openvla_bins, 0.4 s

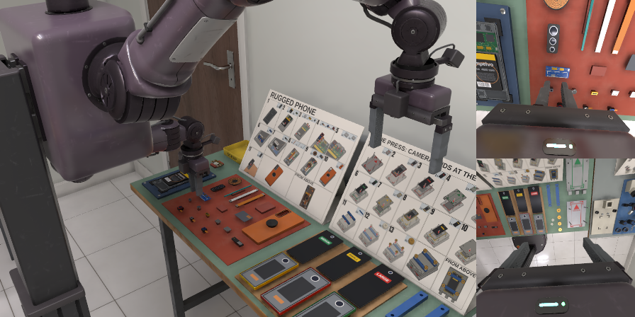R 275 -11 811, 5 88 47, 57 36 -74, 110. L -130 98 1529, 5 88 47, 57 36 -74, 22. Base. Camera 838, -6 -88 -47

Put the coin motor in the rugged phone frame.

128 128 128 128 128 128 255 134 145 94 128 128 128 51 128 128 128
